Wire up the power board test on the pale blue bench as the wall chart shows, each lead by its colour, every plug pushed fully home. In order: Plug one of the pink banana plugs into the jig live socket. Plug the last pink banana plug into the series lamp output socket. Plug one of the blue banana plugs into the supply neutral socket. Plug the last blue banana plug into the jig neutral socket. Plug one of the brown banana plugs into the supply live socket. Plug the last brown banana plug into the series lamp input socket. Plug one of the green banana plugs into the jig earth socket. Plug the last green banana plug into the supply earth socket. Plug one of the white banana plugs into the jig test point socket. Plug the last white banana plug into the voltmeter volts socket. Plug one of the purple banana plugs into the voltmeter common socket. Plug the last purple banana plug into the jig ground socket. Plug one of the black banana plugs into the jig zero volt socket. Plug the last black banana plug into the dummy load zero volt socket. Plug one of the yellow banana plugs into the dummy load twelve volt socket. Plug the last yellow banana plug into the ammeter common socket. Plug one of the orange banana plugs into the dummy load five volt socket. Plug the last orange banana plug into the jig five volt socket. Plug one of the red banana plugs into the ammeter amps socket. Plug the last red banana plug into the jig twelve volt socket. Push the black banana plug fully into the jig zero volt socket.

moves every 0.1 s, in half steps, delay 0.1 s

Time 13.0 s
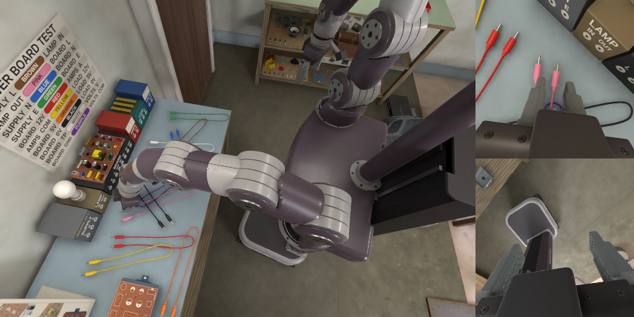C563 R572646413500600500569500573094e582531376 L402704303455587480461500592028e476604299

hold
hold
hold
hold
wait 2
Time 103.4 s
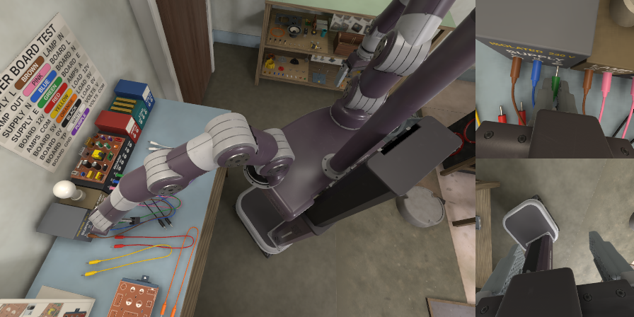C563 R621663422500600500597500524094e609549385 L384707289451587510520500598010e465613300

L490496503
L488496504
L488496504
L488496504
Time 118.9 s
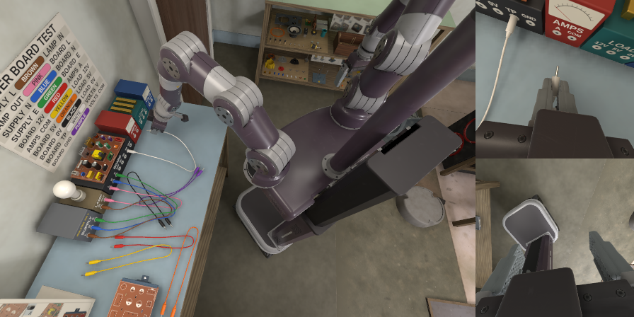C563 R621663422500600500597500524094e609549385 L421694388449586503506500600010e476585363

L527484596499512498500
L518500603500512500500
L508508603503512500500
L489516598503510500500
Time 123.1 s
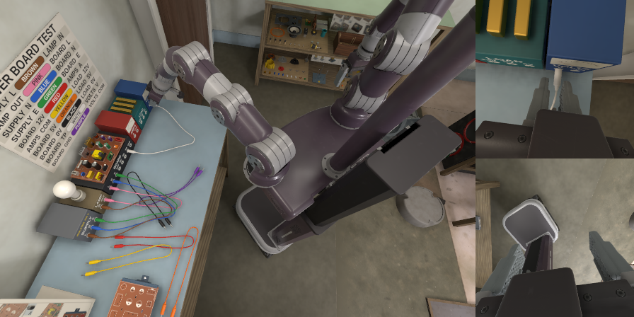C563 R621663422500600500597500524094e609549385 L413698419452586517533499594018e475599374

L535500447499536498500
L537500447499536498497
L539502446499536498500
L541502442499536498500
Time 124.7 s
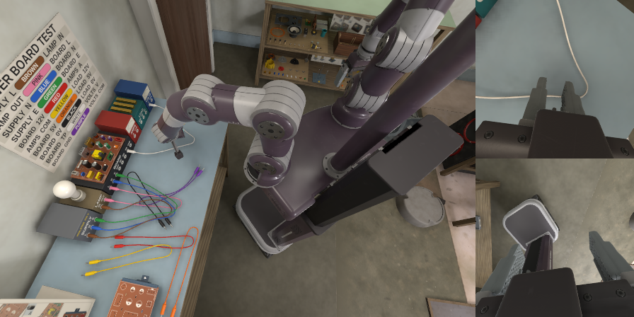C563 R621663422500600500597500524094e610547387 L442698375490586549598500518027e486593333

L535500447500536500500
L536500446499536498500
L535498444499536498500
L536500446500536500500
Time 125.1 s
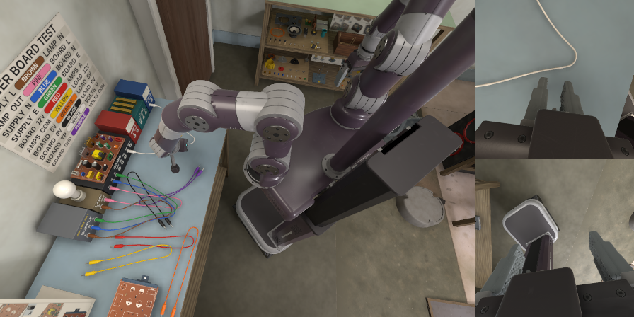C563 R621663422500600500597500524094e609548385 L450698363504587550600500491022e486591327

L536502446500536500500
L535504444499536498504
L535506444499536498500
L535510444500536500500
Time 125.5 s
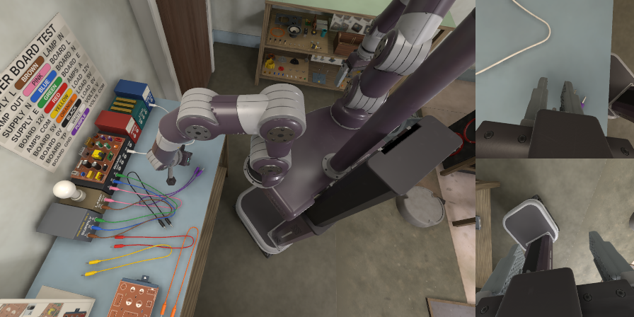C563 R621663422500600500597500524094e609548385 L457699351517586547594500465022e485591322

L533514448500534500500
L528514455499530498500e484504482
Re500500500 L521512465497522500497e481500489
L515510478498514501500
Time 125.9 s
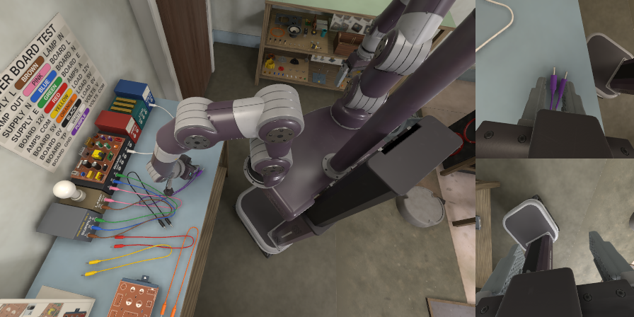C563 R621663422500600500597500524094e610548385 L464702341528586542583500444026e482592318

L508506488500508500500
hold
hold
hold
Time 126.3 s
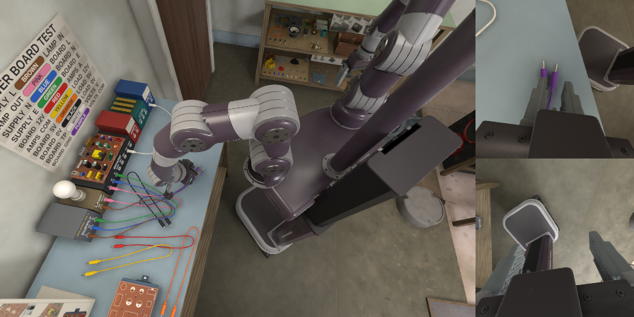C563 R621663422500600500597500524094e609548385 L465703339530586540580500440023e482593317

hold
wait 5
L512502516498500501503
L525504529498502501494
L533512538
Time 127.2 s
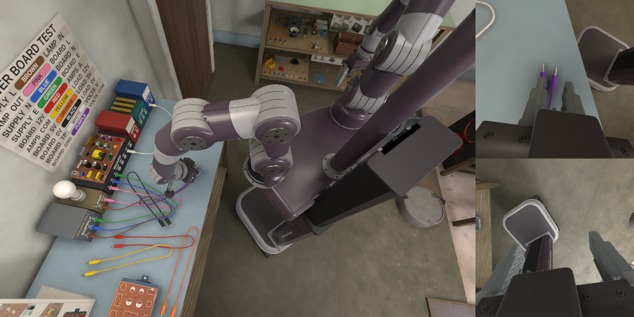C563 R621663422500600500597500524094e609548385 L469704343530587539580500440017e483593319

L534524539
L523540525
L507550505
L490536487
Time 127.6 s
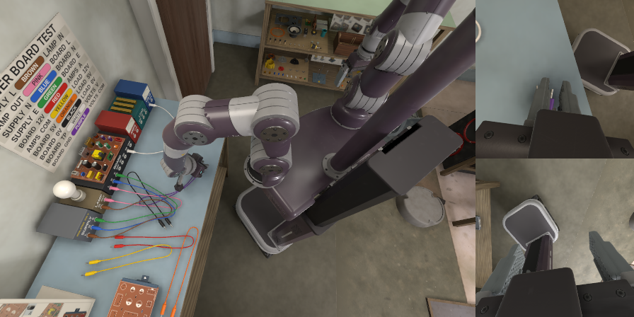C563 R621663422500600500597500524094e609548385 L472712347530587539580500439017e482598323

L482516474
L476504470
L479500473
L485500481
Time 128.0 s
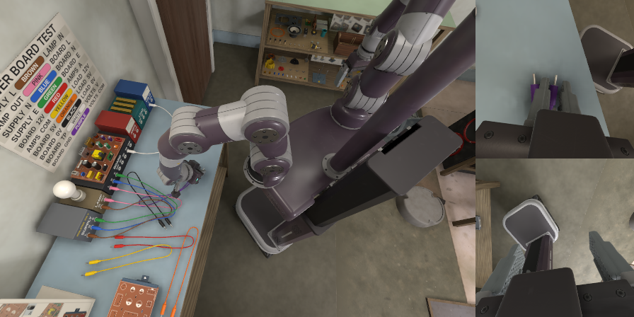C563 R621663422500600500597500524094e609548385 L468714342530587540580500440017e479601319

L493500491
L498500497
hold
hold
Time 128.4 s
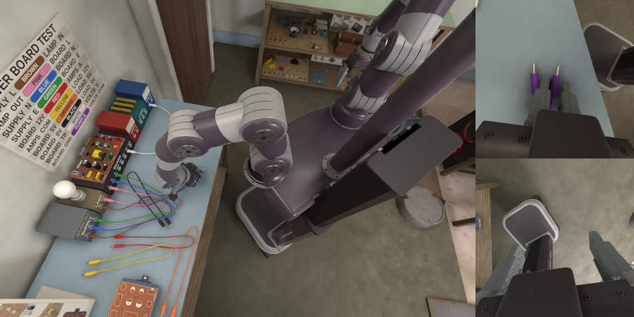C563 R621663422500600500597500524094e609548385 L467715340530587540580500440017e478602318

L502498499500500500483
hold
hold
hold
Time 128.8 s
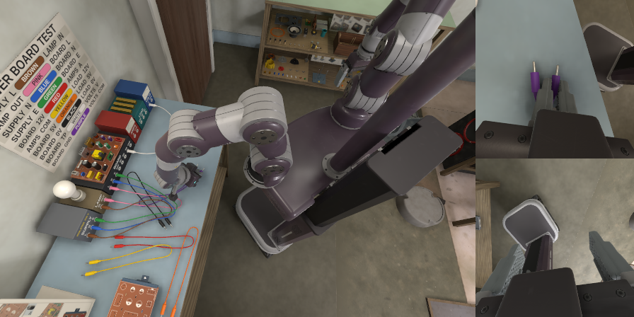C563 R621663422500600500597500524094e609548385 L467715340530587540580500440010e478601318

hold
L500494500
L500490500
hold
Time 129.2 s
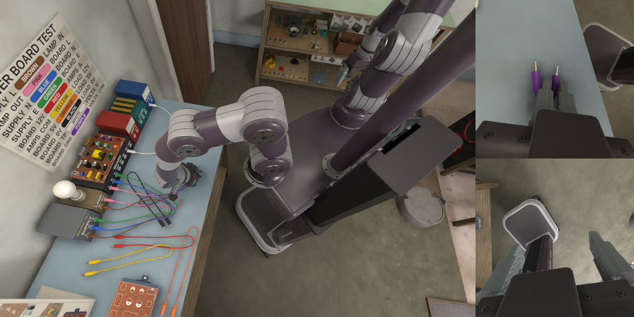C563 R621663422500600500597500524094e609548385 L467714340530587540580500440010e479601318

hold
hold
L496482495
L494464492500498500500
L493452498500488500500
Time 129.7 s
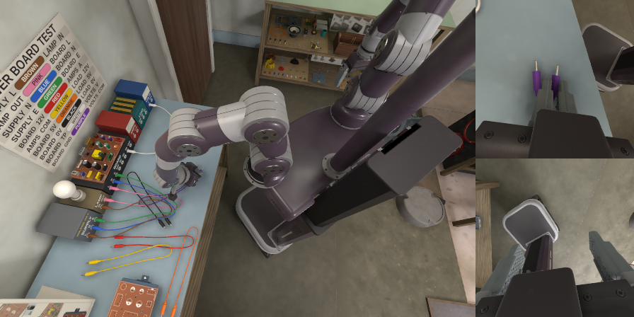C563 R621663422500600500597500524094e609548385 L466711339529587540580500440010e480597318

L495448507500478500500
L498454514502470499500
L499462521502466499500
L499468524502466499500
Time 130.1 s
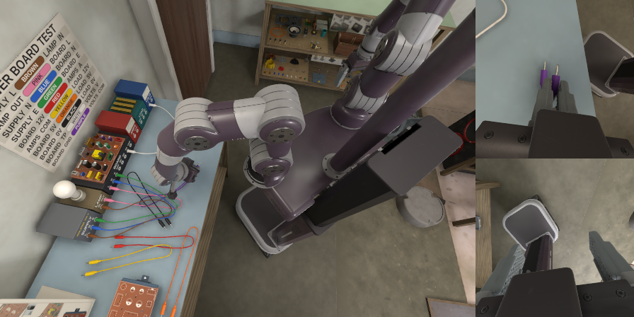C563 R621663422500600500597500524094e609548385 L465701341521587545590501456010e487589318

L498472527500466497500
L495474532500466497500
Re500498500 L491478537499466498500e511472517
L488482543496464495500e502474522
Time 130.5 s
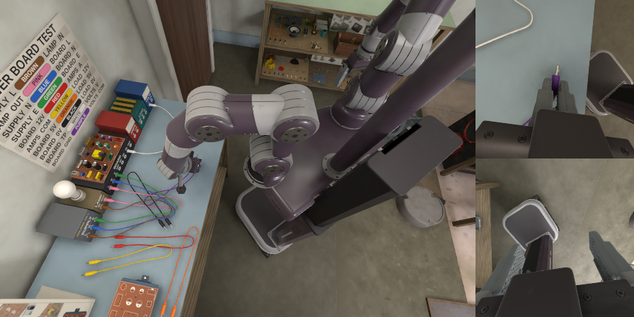C563 R621663422500600500597500524094e609548385 L464695348510587548598499481010e491583321

Re500500500 L485486545494464492500e500480528
L485490548491466492500
L484492551491468492500
L481494553489466493500
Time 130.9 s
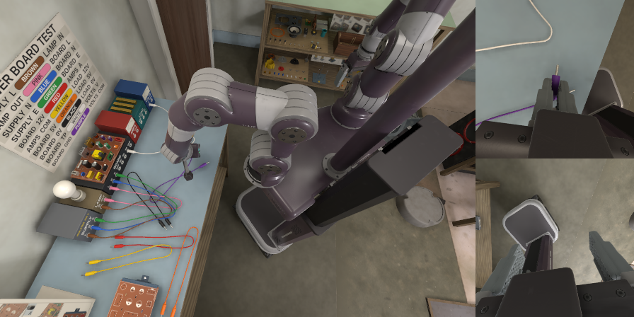C563 R621663422500600500597500524094e609548385 L461692358502590544599494508010e491579328

L481496556486466496500
L478498559486466498500
L477498561487466500500
L474500564486468498500
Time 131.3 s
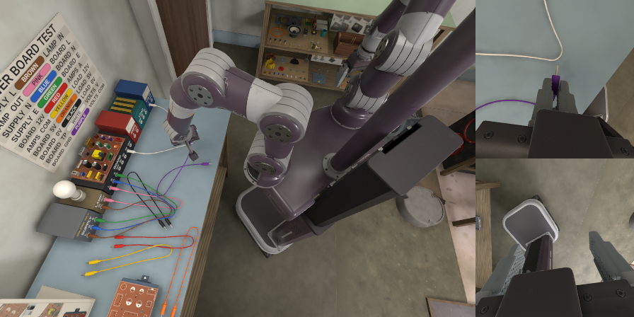C563 R621663422500600500597500524094e609548385 L456692371494594535593493535010e489576339

L472500568486468498500
L472502571489468499500
L470502572490470500500
L470502572497470502500
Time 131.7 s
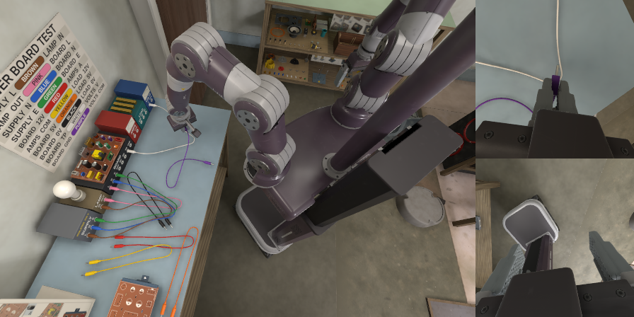C563 R621663422500600500597500524094e609548385 L449692388488597521580497560010e482574356

L469504573503470508500
L468502572507472509500
L467502567509472511500
L465504566509472511500
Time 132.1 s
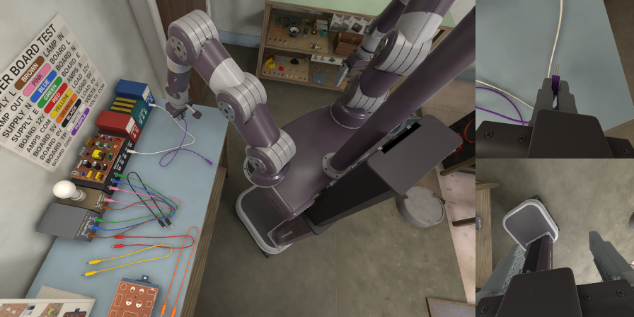C563 R621663422500600500597500524094e609548385 L443693402480596521567498574010e481579366

L459506568506470511500
L453508566504468512500
L444510562504466512500
L439516556503466513500
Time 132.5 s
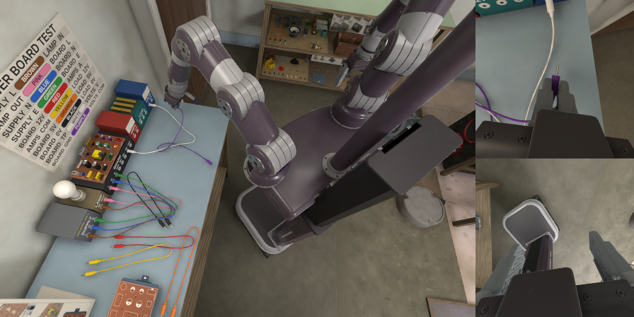C563 R621663422500600500597500524094e609548385 L435695418468593519548499587010e481589375

L433520551502466516500
L431528542504470518500
L435534534502474516500
L451534521503482513500
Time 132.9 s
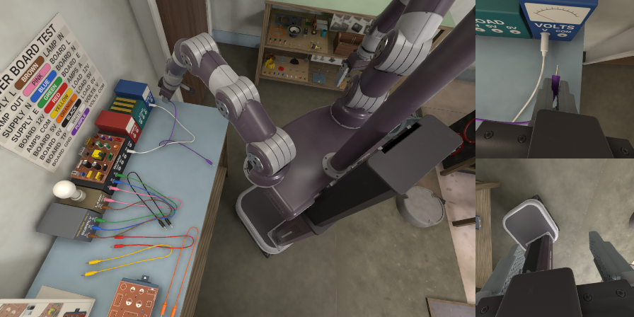C563 R621663422500600500597500524094e609548385 L419702429455589510524501597010e479607381

L468530508505492509500
L483518501
hold
hold
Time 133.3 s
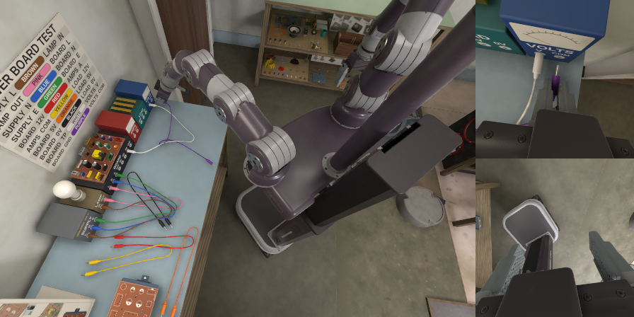C563 R621663422500600500597500524094e609548385 L415707431451587510520500598010e478615382

hold
hold
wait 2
L499498496
L499498496500498500500
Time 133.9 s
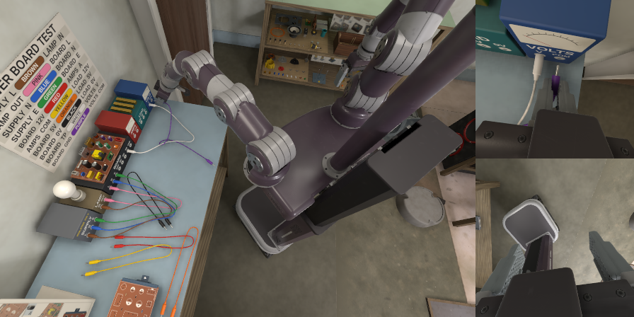C563 R621663422500600500597500524094e609548385 L414707431451587510520500598010e478615382

hold
hold
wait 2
L500496500
L497494502
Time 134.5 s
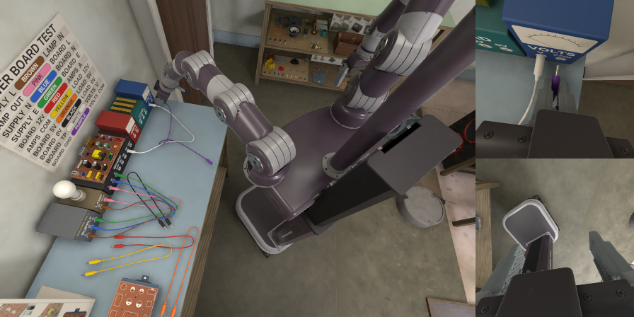C563 R621663422500600500597500524094e609548385 L414707431451587510520500598010e478615382

L492496503
L491498502
L491496502
L490498500
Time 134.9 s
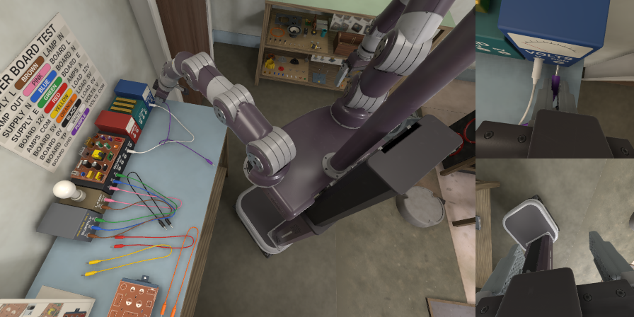C563 R621663422500600500597500524094e609548385 L413706432451587510520500598010e477617382

L490498500
L488496502
L488498502
L486498501
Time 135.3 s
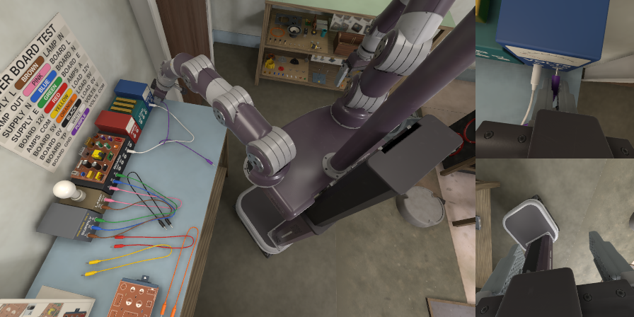C563 R621663422500600500597500524094e609548385 L411707432451587509519500598010e476619382

L487498503
L486498501
L482498504
L482498504
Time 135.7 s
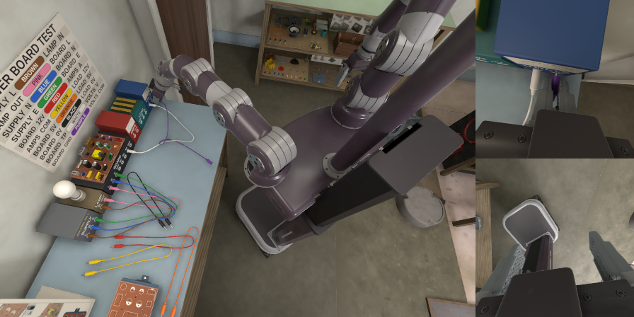C563 R621663422500600500597500524094e610548385 L409706432452587509519500598010e476622381

L491498502
L497496500
L499496498
hold
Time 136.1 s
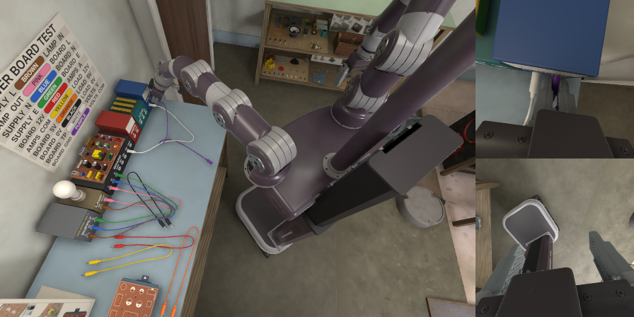C563 R621663422500600500597500524094e609548385 L408707432452587509519500598010e476621381

L499496498
hold
L499496498501500502514
L499498498501500502508
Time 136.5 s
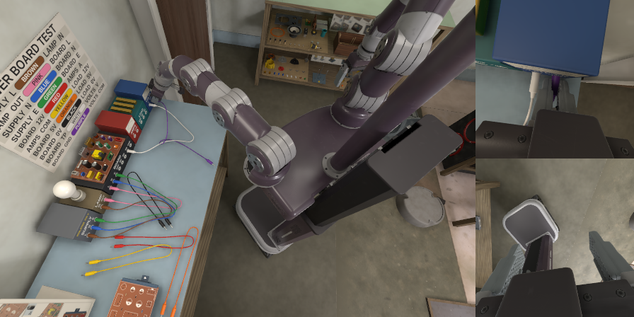C563 R621663422500600500597500524094e609548385 L408707432451587510520500598017e476621381

L502498499
L506488498
L512470496
L522456483499506496500
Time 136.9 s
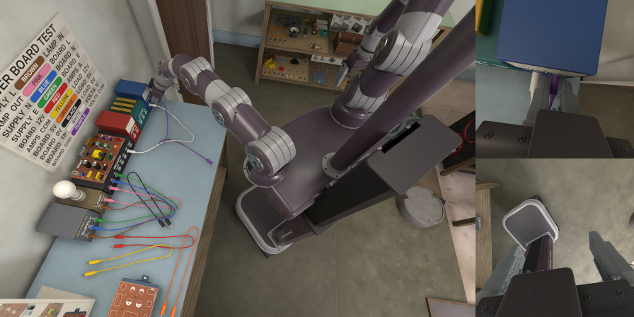C563 R621663422500600500597500524094e609548385 L410703432451587510520500598018e476617381

L535450464498512491500
L542454441498518488500
L546464420497522487500
L547470411496522488500
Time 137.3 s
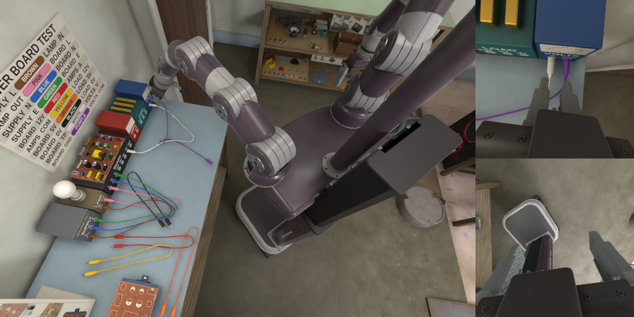C563 R621663422500600500597500524094e609548385 L419694418460590516534499594018e477596374

L548472409493522491500
L548474409491522492500
L550474409491522489500
L547476414491520489500
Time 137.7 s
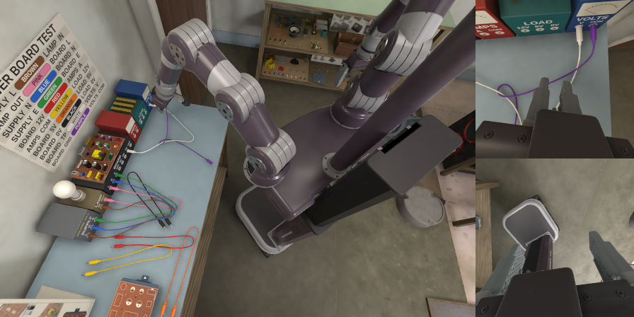C563 R621663422500600500597500524094e609548385 L429687399468593517550501587018e479580363

L542478424493520491500
L532484444495516494500
L521488463499512496500
L513492477
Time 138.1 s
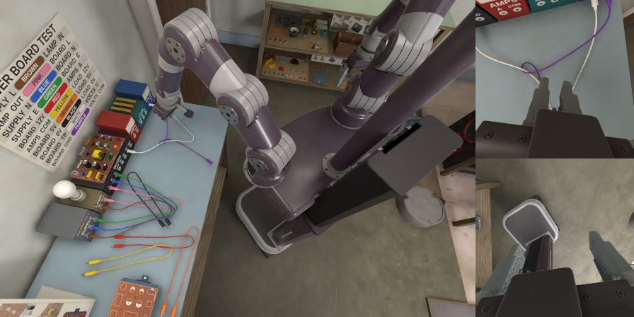C563 R621663422500600500597500524094e609548385 L435684389473594519558501581018e480571356

L505496491500502497500
hold
hold
hold
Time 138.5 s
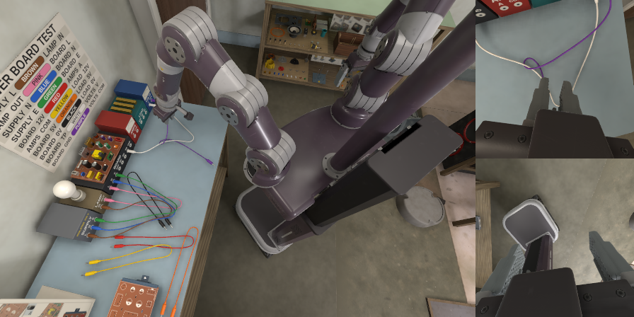C563 R621663422500600500597500524094e609548385 L435684388474595519559500581018e480571355

B503495500
B510484500
B518471500
B524462500
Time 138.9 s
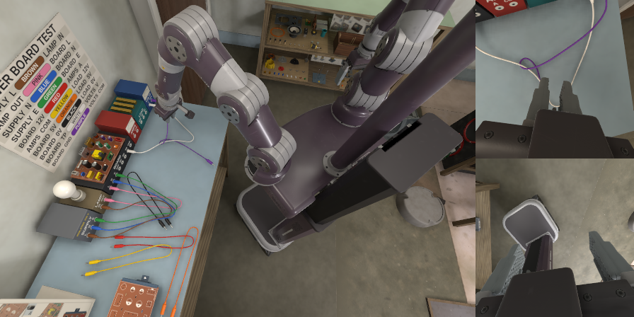C563 R624662428500600501597499524094e613548392 L438684393474595520559499581018e484571362

B527457499
B526458499
B521465500
B514477500
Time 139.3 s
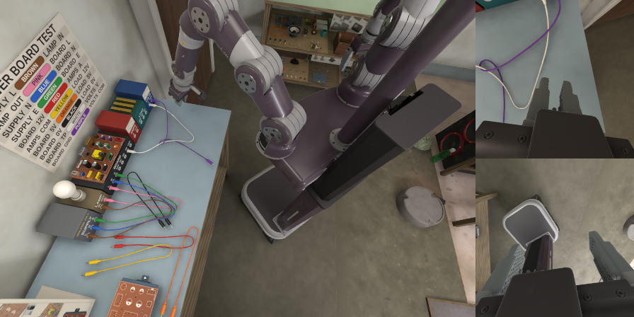C563 R633663450500600499597500524094e621548411 L447684415474595518559501581018e492571381

B506490500
hold
hold
hold
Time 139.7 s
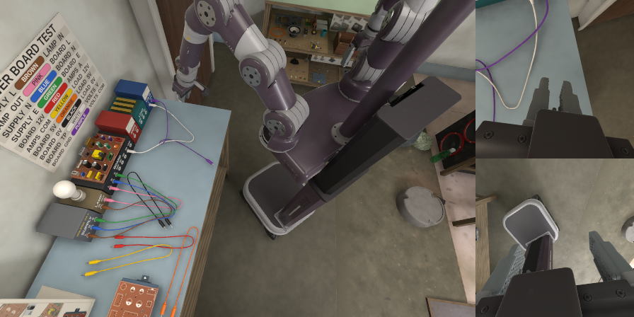C563 R634662450500600500597500524094e622548413 L448684416474595519559500581018e493571384

hold
hold
hold
hold
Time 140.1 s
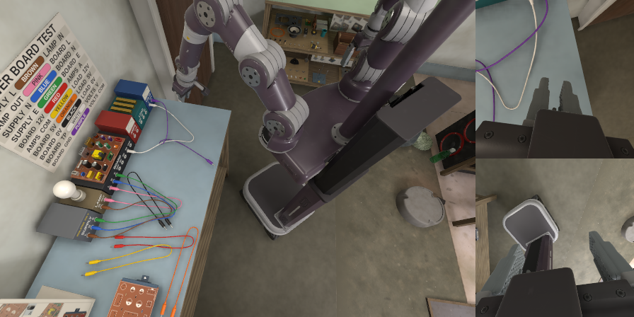C563 R634663451500600500597500524094e623548414 L448684417474595519559500581018e493571384

hold
hold
L502498493500494500500
L504500489500486500500
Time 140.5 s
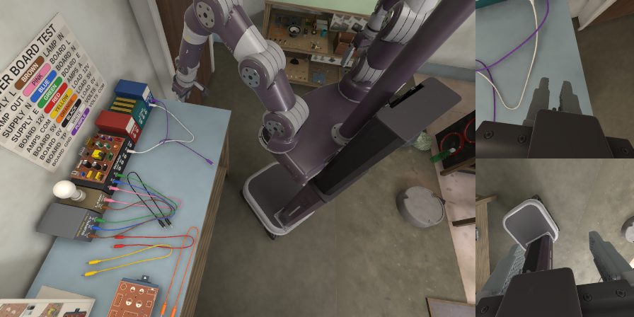C563 R634663451500600500597500524094e623548414 L448684416474595518556500583018e493571384

L505500483501478502500
L505500478501472504500
L507500477500468503500
L507500474500464503504
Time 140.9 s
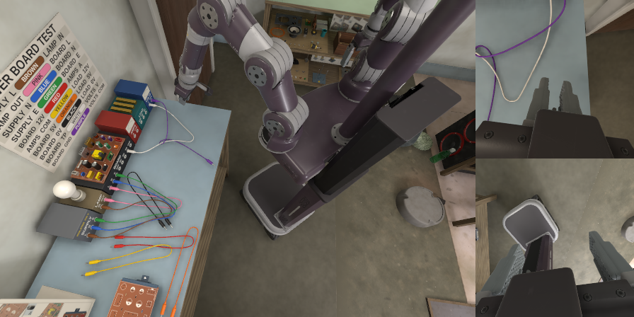C563 R634663451500600500597500524094e623548414 L449685412469594513541500591018e497571382

L509502473500462503500
L509502473501464502500
L509502473501464502497
L509502473500464503500
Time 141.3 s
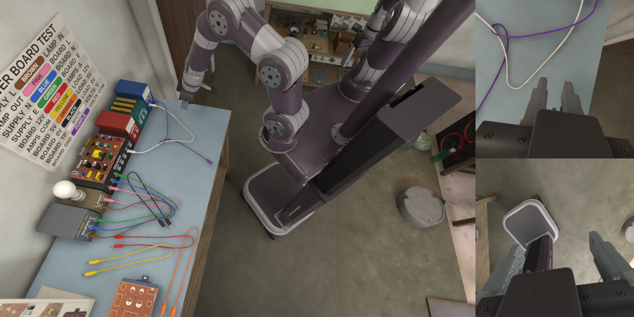C563 R634663451500600500597500524094e623548414 L451685407465594505514500599020e501574380

L509502473500464503500
L509502473500464503500
L510502471500464503500
L510502471500464503500
